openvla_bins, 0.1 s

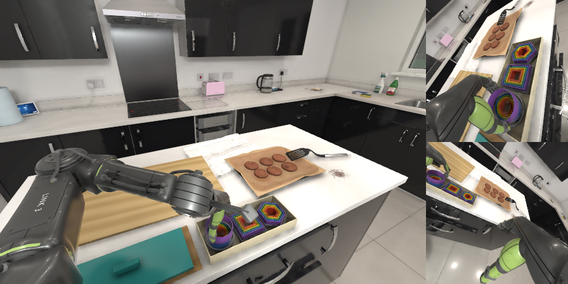R 418 144 247, 0 89 46, -16 -45 88, 96, tips 15 -12 123, 21 106 124, 4 106 125, -13 107 122, -28 104 102. L 15 225 492, 1 89 46, -36 43 -83, 71, tips 15 -3 125, 24 -90 126, 7 -90 125, -10 -43 56, -22 -42 51. Base. Camera 1439, 0 -89 -46

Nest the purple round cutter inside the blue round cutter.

128 128 128 128 128 128 255 128 128 128 128 128 128 128 128 128 128 128 128 128 128 128 128 133 131 128 128 128 151 128 128 128 128 128 128 128 128 128 128 128 128 128 128 128 128 128 128
